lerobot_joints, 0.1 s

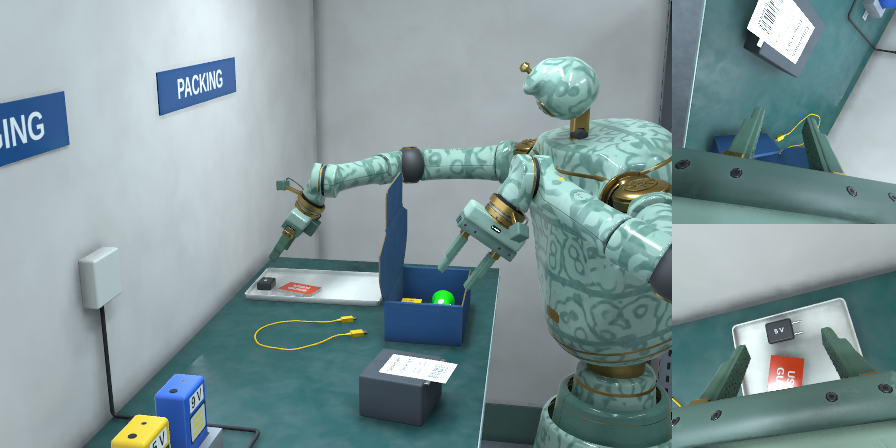R joints 98 39 -83 77 81 -91 -87, 718 -308 99, 50 -23 -83, -41 -91 0, 83. L joints 88 73 -51 138 110 -104 -10, 475 270 208, 56 -14 -82, 79 -21 58, 45. Torso joints 213. Base. Camera 928 1571 670, -17 -95 -26, -98 19 -2
{"right_j1.pos": 97.9, "right_j2.pos": 38.5, "right_j3.pos": -83.3, "right_j4.pos": 76.7, "right_j5.pos": 81.4, "right_j6.pos": -91.5, "right_j7.pos": -87.5, "right_grip.pos": 75, "left_j1.pos": 87.8, "left_j2.pos": 72.8, "left_j3.pos": -51.0, "left_j4.pos": 137.6, "left_j5.pos": 110.1, "left_j6.pos": -103.8, "left_j7.pos": -10.2, "left_grip.pos": 41, "t1.pos": 213.5, "forward.pos": 0.0, "left.pos": 0.0, "turn_left.pos": 0.0}

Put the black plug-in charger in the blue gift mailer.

{"right_j1.pos": 97.1, "right_j2.pos": 36.8, "right_j3.pos": -83.0, "right_j4.pos": 73.3, "right_j5.pos": 78.8, "right_j6.pos": -88.2, "right_j7.pos": -89.9, "right_grip.pos": 75, "left_j1.pos": 87.8, "left_j2.pos": 72.8, "left_j3.pos": -51.0, "left_j4.pos": 137.6, "left_j5.pos": 110.1, "left_j6.pos": -103.8, "left_j7.pos": -10.2, "left_grip.pos": 41, "t1.pos": 213.5, "forward.pos": 0.2, "left.pos": -0.2, "turn_left.pos": 0.0}
